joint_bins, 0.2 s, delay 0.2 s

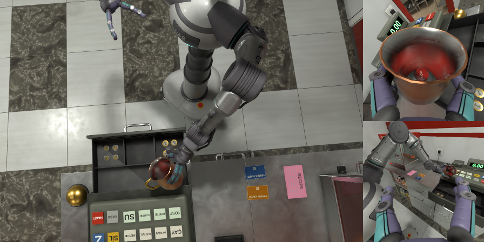R joints 142 75 70 126 -14 -39 41, 252 -90 411, 16 97 -18, 99 -15 5, 83, tips 0 -50 96, 8 49 97, -8 49 97. L joints 138 14 -2 105 -12 30 45, 492 240 216, 90 -2 -44, -31 -74 -60, 68, tips 0 39 97, 8 -40 97, -8 -41 97. Torso joints 404. Camera 443 260 1039, -13 -11 -99, -65 76 0

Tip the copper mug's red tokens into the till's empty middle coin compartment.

128 128 128 128 128 128 128 255 128 128 128 128 128 128 128 128 128 109 118 130 109 119 132 118 163 128 128 128 128 128 128 128 128 128 128
